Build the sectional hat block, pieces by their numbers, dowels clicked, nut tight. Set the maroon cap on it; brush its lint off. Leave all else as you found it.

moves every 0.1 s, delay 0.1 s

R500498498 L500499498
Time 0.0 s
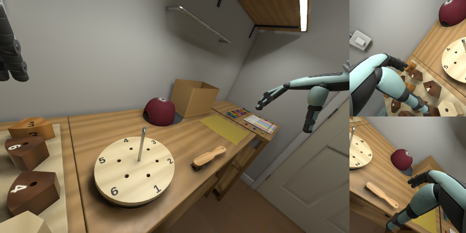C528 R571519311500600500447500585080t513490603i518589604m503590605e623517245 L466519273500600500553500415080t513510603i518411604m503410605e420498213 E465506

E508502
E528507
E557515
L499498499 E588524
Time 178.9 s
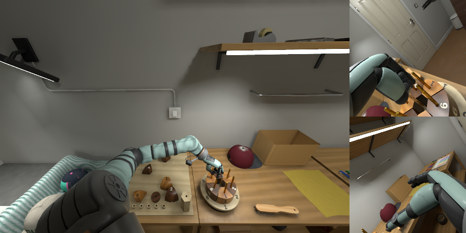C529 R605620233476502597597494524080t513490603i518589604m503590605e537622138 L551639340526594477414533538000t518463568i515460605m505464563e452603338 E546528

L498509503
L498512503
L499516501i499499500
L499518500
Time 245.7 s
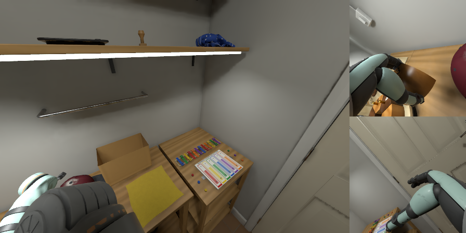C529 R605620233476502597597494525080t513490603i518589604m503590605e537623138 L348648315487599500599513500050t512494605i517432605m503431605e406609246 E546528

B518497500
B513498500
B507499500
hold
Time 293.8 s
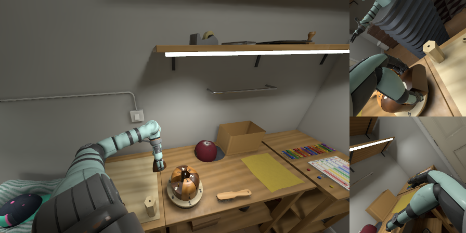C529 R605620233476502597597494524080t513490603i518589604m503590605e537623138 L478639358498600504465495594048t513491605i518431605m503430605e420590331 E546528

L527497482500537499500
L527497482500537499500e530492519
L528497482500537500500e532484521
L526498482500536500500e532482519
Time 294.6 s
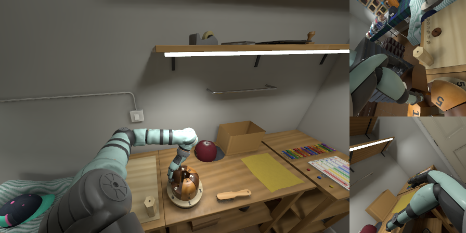C529 R605620233476502597597494524080t513490603i518589604m503590605e537623138 L500638344504600503567495574048t513491605i518431605m503430605e447582346 E546528

L501498498
hold
hold
hold
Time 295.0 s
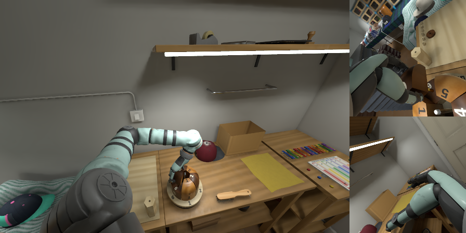C529 R605620233476502597597494525080t513490603i518589604m503590605e537623138 L502638342504600503574496567048t513491605i518431605m503430605e450581347 E546528

hold
L500498499
L499498498
hold
hold
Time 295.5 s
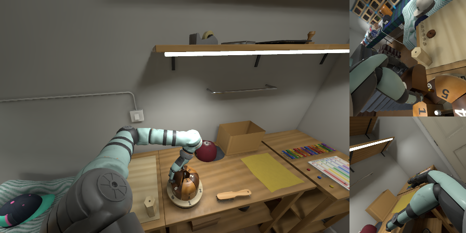C529 R605620233476502597597494525080t513490603i518589604m503590605e537623138 L502638342504600502574496567048t513491605i518431605m503430605e449581347 E546528

hold
L500506500499500500500e502502500
L501515501498501501500e506504500
L501519501
L501519500
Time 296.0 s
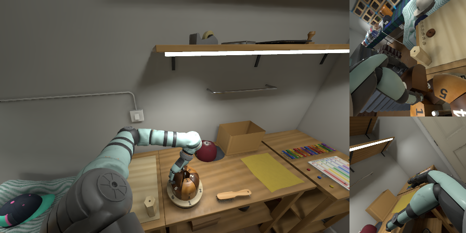C529 R605620233476502597597494524080t513490603i518589604m503590605e537623138 L502642343503600501574497567048t513491605i518431605m503430605e451582347 E546528

L502516500
L501511500
L500505500
hold
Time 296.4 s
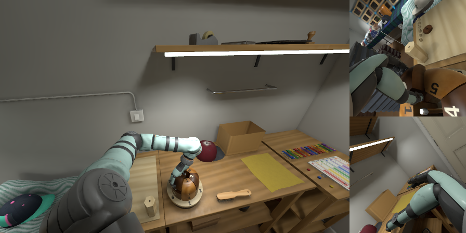C529 R605620233476502597597494524080t513490603i518589604m503590605e537623138 L502650343503600500574498567048t513491605i518431605m503430605e452588346 E546528

hold
L500503500
L501507500501499499500
hold
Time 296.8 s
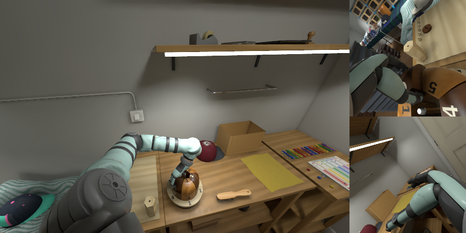C529 R605620233476502597597494525080t513490603i518589604m503590605e537623138 L503651343503600501574497567048t513491605i518431605m503430605e453589345 E546528

L500500499
hold
hold
L500504499
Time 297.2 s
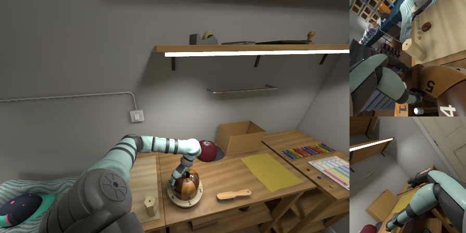C529 R605620233476502597597494525080t513490603i518589604m503590605e537623138 L503652343504600501574496568048t513491605i518431605m503430605e452590345 E546528

L500508499
L500510500
L499510500
hold
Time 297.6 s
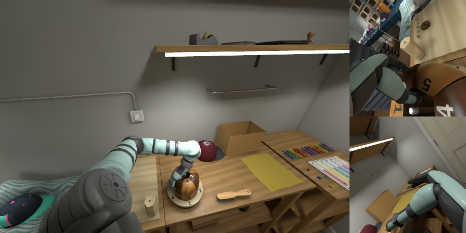C529 R605620233476502597597494524080t513490603i518589604m503590605e537623139 L503656343504600501574496568048t513491604i518431605m503431605e453592344 E546528

L500502499
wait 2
Lt501483498i500512499m500506500
Lt500494500i500504500m500502500
Lt500501500i500499500m500499500
Lt500501500i500499500m500499500
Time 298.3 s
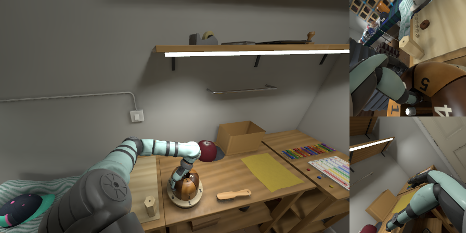C529 R605620233476502597597494524080t513490603i518589604m503590605e537623138 L503657343504600501574496568049t513492605i518430605m503430606e453593344 E546528

L500500500t500501500i500498500m500498500
Lt500502500i500498500m500497500
Lt500505500i500494500m500494500
Lt500504500m500495500
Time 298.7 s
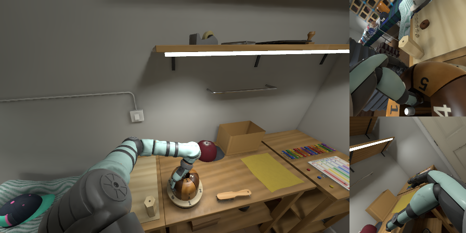C529 R605620233476502597597494524080t513490603i518589604m503590605e537623138 L503657343504600501574496568054t513494605i518428605m503427606e453593344 E546528

Li500497500m500498500
hold
L500497499t500499500
L500488499
L499479500
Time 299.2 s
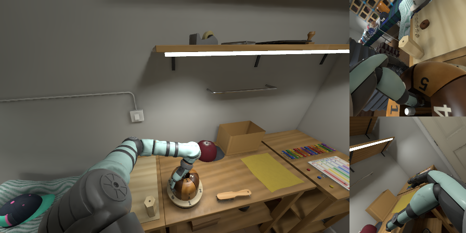C529 R605620233476502597597494525080t513490603i518589604m503590605e537623138 L503657343504600501574496568061t512498605i518424605m503424606e453593344 E546528

L498474499
L496474496
L490484488
L485495483
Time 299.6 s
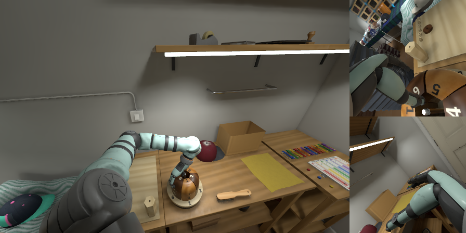C529 R605620233476502597597494525080t513490603i518589604m503590605e537623138 L502647342504600502574496567060t512497605i518424605m503424606e451585346 E546528

L487504487
L492508493
L496509498
L499508500
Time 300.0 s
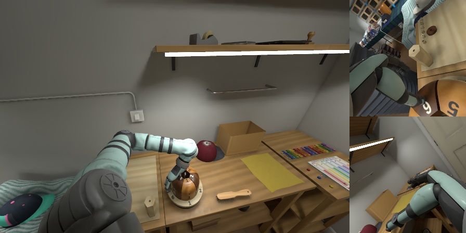C529 R605620233476502597597494525080t513490603i518589604m503590605e537623138 L497648337504600502574496568060t512497605i518424605m503424606e446585345 E546528

L500506500t500501500
hold
hold
hold
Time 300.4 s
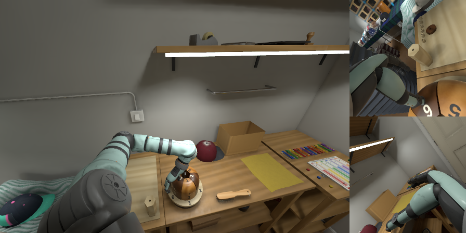C529 R605620233476502597597494524080t513490603i518589604m503590605e537623139 L497649338505600503574494568060t513497604i518424605m503424606e445586346 E546528

hold
hold
hold
L496491498499495501500m500499500e494495500
L489479494499489501500e482486499
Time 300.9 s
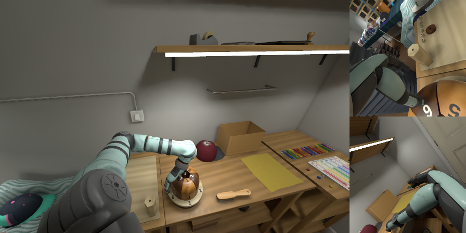C529 R605620233476502597597494524080t513490603i518589604m503590605e537623139 L497649338505600503574494568060t513497604i518424605m503424606e445586345 E546528

L479481490499478501500e470481495
L470493486499467501500
L466504484498463501500
L464511484497462501500
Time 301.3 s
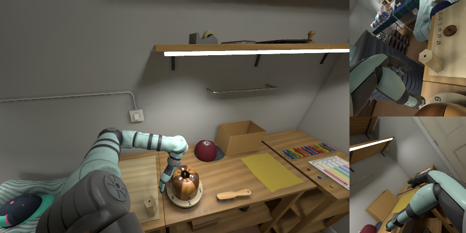C529 R605620232476502597597494525080t513490603i518589604m503590605e537622138 L488643333503600504547495588061t512498604i518424605m503424606e431579341 E546528

L465515484497462501500
L468518486498464501500
L476519490499472500500
L484517493499481500500
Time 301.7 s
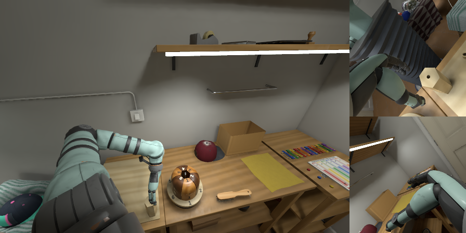C529 R605620233476502597597494525080t513490603i518589604m503590605e538622138 L473650326500600501492499600061t512498604i518424605m503423606e415569332 E546528

L492509496499490500500
L498502498
hold
hold
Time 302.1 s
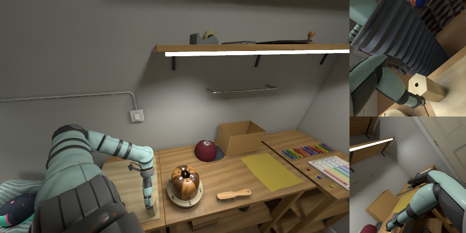C529 R605620233476502597597494525080t513490603i518589604m503590605e537622138 L468655324500600501474500596061t512498604i518424605m503423606e411567329 E546528

hold
hold
L501499500
L502499500
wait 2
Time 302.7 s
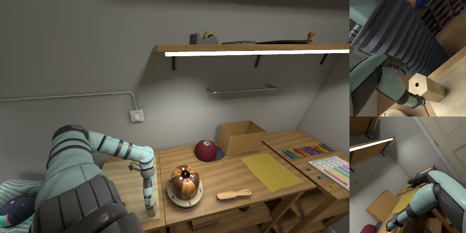C529 R605620233476502597597494524080t513490603i518589604m503590605e537622138 L468655324500600500474500597061t512498604i518424605m503423606e411567329 E546528

hold
L500505499
L500512500
L500513500499500500500
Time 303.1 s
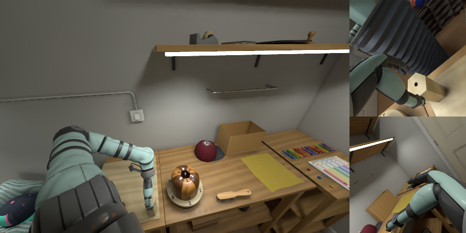C529 R605620233476502597597494525080t513490603i518589604m503590605e537622138 L468657324500600500474500597061t512498604i518424605m503423606e411568329 E546528

L501510500
L501505500
hold
hold
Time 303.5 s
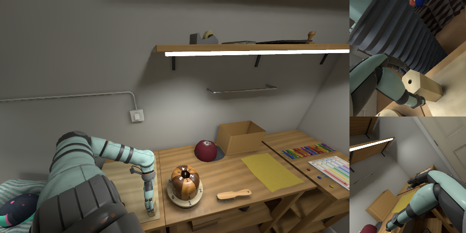C529 R605620233476502597597494525080t513490603i518589604m503590605e537622138 L468661324500600499474501597061t512498604i518424605m503423606e411574329 E546528

Lt500497500i500502500m500503500
Lt500495500i500505500m500505500
Lt500495500
Lt500495500i500505500m500505500
Lt500495500i500505500m500505500
Lt500495500i500505500m500505500
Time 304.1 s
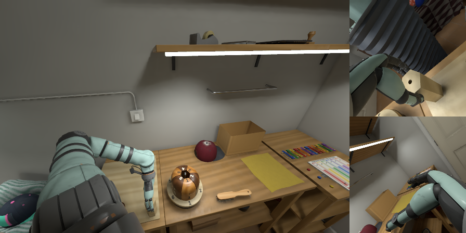C529 R605620233476502597597494524080t513490603i518589604m503590605e537622138 L468661324500600500474501597051t513493604i518429605m503428606e411574329 E546528

Lt500496500i500505500m500506500
Lt500496500i500505500m500506500
Lt500496500i500503500m500502499
Lt501483498i500509499m500505499
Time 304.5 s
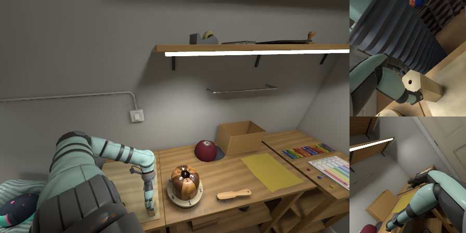C529 R605620233476502597597494524080t513490603i518589604m503590605e537622138 L468661324500600500474501597043t513490605i518434606m503434606e411574329 E546528

Lt502472494i499516497m500508498
Lt502469492i499518496m501510497
Lt502469491i499521495m501513497
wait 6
L500498500
hold
L500499500
hold
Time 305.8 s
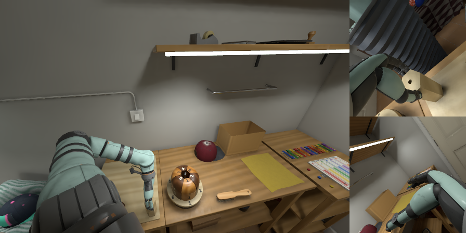C529 R605620233476502597597494524080t513490603i518589604m503590605e537622138 L468661324500600500474501597040t513487604i518434605m504434606e411573329 E546528

hold
L502485502
L505470505
L511457512
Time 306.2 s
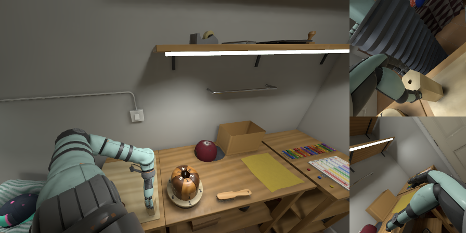C529 R605620233476502597597494524080t513490603i518589604m503590605e538622138 L469657325500600500474501597040t512487604i518434605m504434606e411571329 E546528

L518448520500499500500
L523444524500498501500
L525443525500497500500
L528446526500494500500
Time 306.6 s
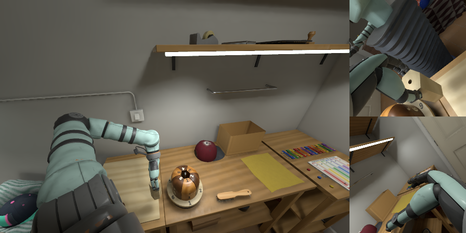C529 R605620233476502597597494524080t513490603i518589604m503590605e537622138 L476634334500600500472500596040t512487604i518434605m504434606e414557332 E546528

L532452528500491500500
L542467531500484499500
L550482531500476499500
L549491523500469500500
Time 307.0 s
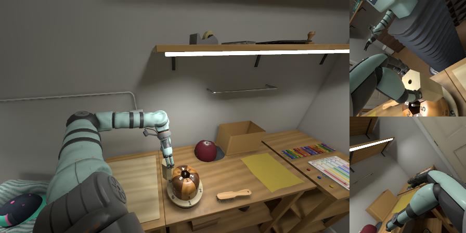C529 R605620233476502597597494524080t513490603i518589604m503590605e537622138 L493617347500600500454500589040t512487604i518434605m504434606e420558337 E546528

L543494513500465500500
L533496504500463499500
L523498498501464498500
L515502496501471498500
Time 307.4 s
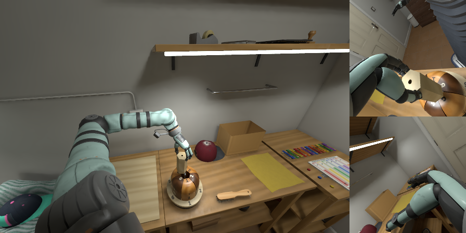C529 R605620232476502597597494525080t513490603i518589604m503590605e537622138 L509615352499600500415500553040t512487604i518434605m504434606e425564340 E546528

L509505496501480499500
L505504498500490499500
L502500500500497499500
hold
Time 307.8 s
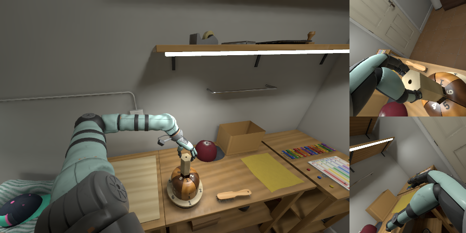C529 R605620233476502597597494524080t513490603i518589604m503590605e537622138 L513617351501600500405501531040t512487604i518434605m504434606e423562339 E546528

L500499499
L500500499
L500505499
L499509499500499500500
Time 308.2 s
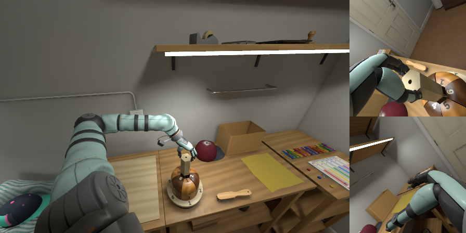C529 R605620233476502597597494525080t513490603i518589604m503590605e537622138 L513618351501600501405501530040t512487604i518434605m504434606e423562339 E546528

L499506500
L500501500
L501499499
Lt504470491m500513496
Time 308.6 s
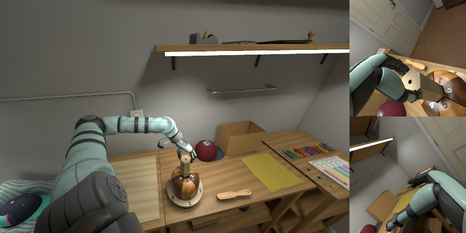C529 R605620233476502597597494525080t513490603i518589604m503590605e537622138 L513621351501600500404501530040t512487604i518434605m504434606e423563339 E546528

hold
L500501499
L500503499501500500500
L500504499
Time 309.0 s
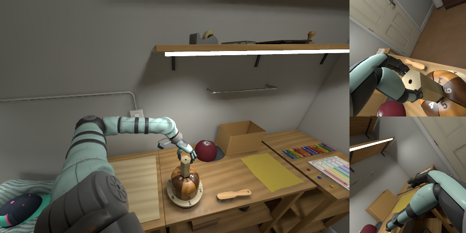C529 R605620233476502597597494525080t513490603i518589604m503590605e537622138 L513622351501600501404501530040t514487604i517434605m503434605e423564339 E546528

L500504499
L500502499t501470491i500521495m500512497
hold
hold
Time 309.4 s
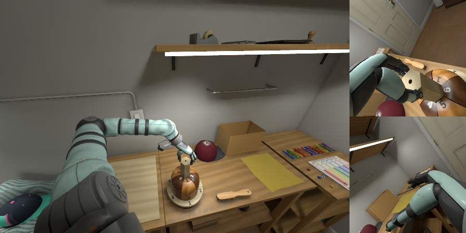C529 R605620233476502597597494525080t513490603i518589604m503590605e537622138 L513624351501600501404501530040t514487604i518434605m503434605e423565339 E546528

hold
hold
L501500500499501500500
L501502501499502500500
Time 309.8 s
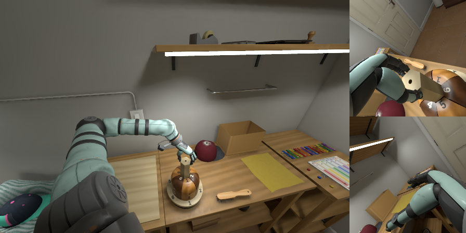C529 R605620233476502597597494525080t513490603i518589604m503590605e537622138 L513624351501600501405501530040t514487604i518434605m503434605e423565339 E546528

L501504501
L500505500
hold
hold
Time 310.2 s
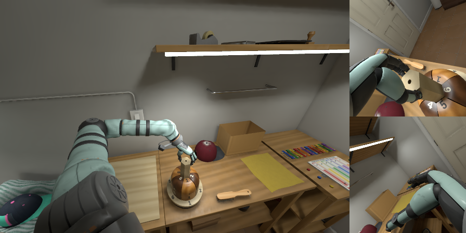C529 R605620233476502597597494524080t513490603i518589604m503590605e537623138 L513625352501600500405501531040t513487604i518435605m503434605e424567339 E546528

hold
L499499500
L499495500
L499493500
L500493499
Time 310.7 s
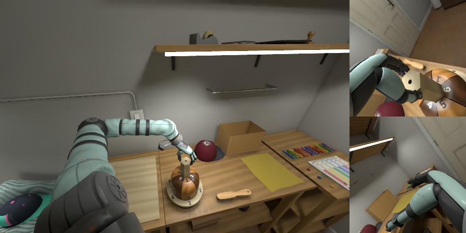C529 R605620233476502597597494524080t513490603i518589604m503590605e537622138 L513624351501600500405501531040t513488604i518435605m503434605e424566339 E546528

hold
L501499499t501469492i499520495
L500500499
L500500499
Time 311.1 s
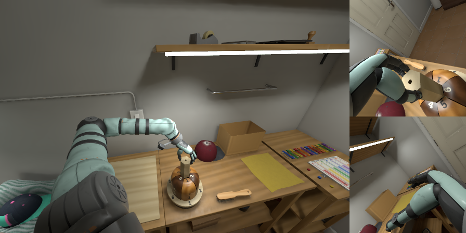C529 R605620233476502597597494525080t513490603i518589604m503590605e537622138 L513623351501600500405501531040t513488604i518435605m503434605e424566339 E546528

hold
L500499500
hold
hold
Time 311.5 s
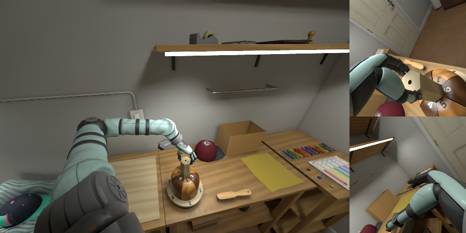C529 R605620233476502597597494524080t513490603i518589604m503590605e537622138 L513624351501600500405501531040t512488604i518435605m503434605e424566339 E546528

L501500498500499500500
L501502497501498500500
L500503498
L500505498t504469491
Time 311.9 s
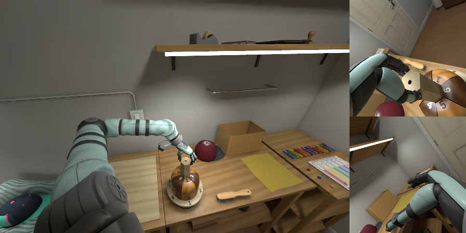C529 R605620233476502597597494525080t513490603i518589604m503590605e537622138 L513624351501600501405501530040t511488604i518435605m503434605e423566339 E546528

L500505499
hold
hold
L500500501
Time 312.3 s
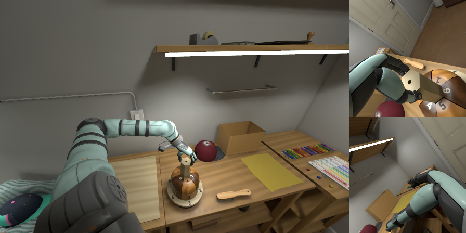C529 R605620233476502597597494524080t513490603i518589604m503590605e537623139 L513625351501600501404501530040t511488604i518435605m503434605e424566340 E546528

L499495501
L500493500499498500500
L501493499500497500500
L501496499
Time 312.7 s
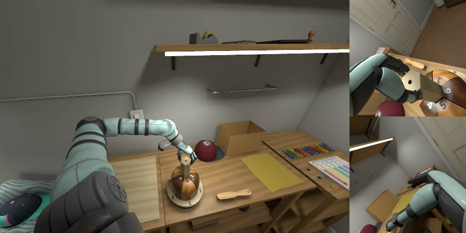C529 R605620232476502597597494525080t513490603i518589604m503590605e537622138 L513623351501600501404501528040t512488604i518435605m503434605e423565338 E546528

L500499499
L500501499
hold
hold
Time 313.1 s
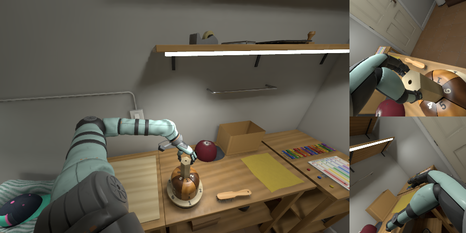C529 R605620233476502597597494525080t513490603i518589604m503590605e537622138 L513624351501600501404501527040t512488604i518435605m503434605e423565339 E546528

L500499499
hold
hold
hold
hold
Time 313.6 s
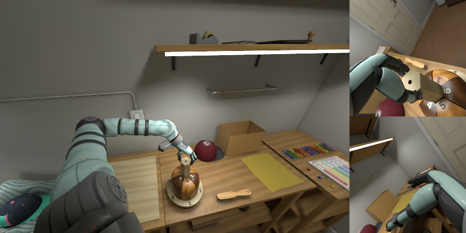C529 R605620233476502597597494524080t513490603i518589604m503590605e537622138 L513624351501600501404501527040t512488604i518435605m503434605e423565339 E546528

L501500500499500500500
L501502500
L500503500
L500504500500500501500
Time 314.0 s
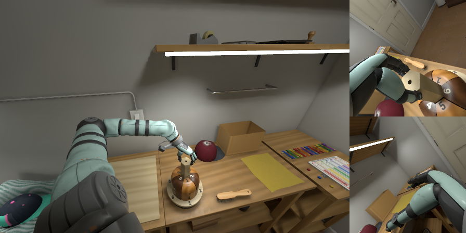C529 R605620233476502597597494525080t513490603i518589604m503590605e537622138 L513624351501600500404501527040t512488604i518435605m503434605e423566339 E546528

hold
L500504500
hold
hold
L500499500
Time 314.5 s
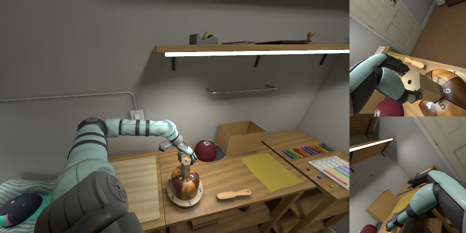C529 R605620233476502597597494524080t513490603i518589604m503590605e537623139 L513625351500600500404500527040t512488604i518435605m503435605e424566340 E546528

L500495500
L500493500500503500500
L500493501500505499500
L500496500500504500500
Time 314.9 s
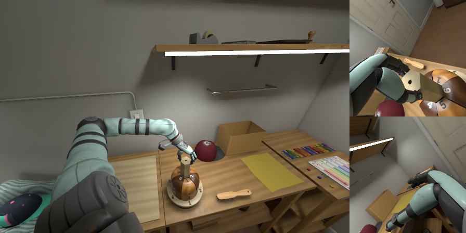C529 R605620232476502597597494525080t513490603i518589604m503590605e537622138 L513623351500600500405500530040t512488604i518435605m503435605e424565339 E546528

L500499499
L500501499500500500500
hold
hold
